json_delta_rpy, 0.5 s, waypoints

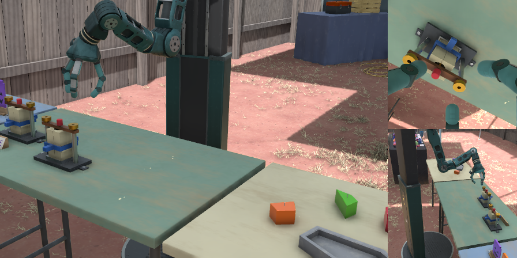R 419 -193 207, 18 -10 -98, 26 96 -5, 70, tips 0 -43 152, 37 21 152, -37 22 153. Base. Camera 1579 559 555, -90 -30 -32, -33 95 2

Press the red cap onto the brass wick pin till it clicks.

{"arm": {"position": {"x": -26.4, "y": 15.0, "z": 8.3}, "rotation": {"roll": -8.7, "pitch": -14.9, "yaw": 0.9}, "thumb": {"thumb_x": 0.0, "thumb_y": 0.0, "thumb_z": 0.4}, "index": {"index_x": 0.1, "index_y": -0.2, "index_z": -0.3}, "middle": {"middle_x": -0.2, "middle_y": 0.0, "middle_z": -0.1}}}
